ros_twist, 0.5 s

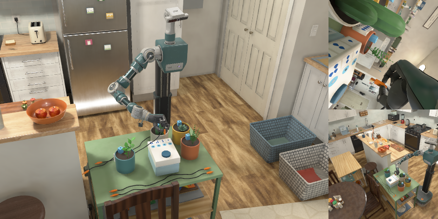R 622 -224 230, 96 15 -22, -15 99 0, 1, tips 18 34 107, 19 56 108, 6 46 62, -10 43 56, -22 42 50. Base. Camera 2091 -750 1374, -80 28 -54, 32 95 2

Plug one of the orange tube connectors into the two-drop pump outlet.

twist: {linear: {x: 0.007, y: -0.007, z: -0.056}, angular: {x: 0.03, y: -0.06, z: 0.01}}
gripper: {position: 0.000}
thumb: {thumb_x: 0.000, thumb_y: 0.000, thumb_z: 0.000}
index: {index_x: 0.000, index_y: 0.000, index_z: 0.000}
middle: {middle_x: 0.000, middle_y: 0.000, middle_z: 0.000}
ring: {ring_x: 0.000, ring_y: 0.000, ring_z: 0.000}
little: {little_x: 0.000, little_y: 0.000, little_z: 0.000}
cmd_vel: {linear: {x: 0.000, y: 0.000}, angular: {z: 0.000}}
